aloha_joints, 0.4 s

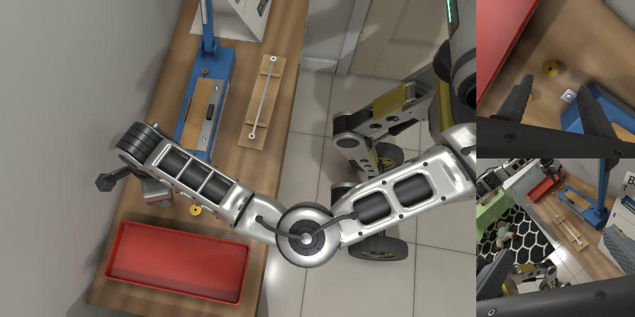R joints -22 78 68 114 -41 89 -16, 303 -308 406, 33 79 -52, 83 -50 -23, 110. L joints 71 31 -66 61 -113 91 44, 579 252 71, 5 1 -100, 30 -95 1, 54. Torso joints 375. Base. Camera 351 489 847, 10 -38 -92, -99 -11 -6
[1.232, 0.538, -1.150, 1.066, -1.970, 1.597, 0.763, 0.49, -0.379, 1.363, 1.182, 1.991, -0.716, 1.551, -0.273, 1.00, 0.375, 0.000, 0.000, 0.000]

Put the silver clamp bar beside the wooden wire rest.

[1.205, 0.566, -1.201, 1.542, -2.119, 1.570, 1.000, 0.49, -0.379, 1.362, 1.183, 1.991, -0.716, 1.551, -0.272, 1.00, 0.375, 0.000, 0.000, 0.000]
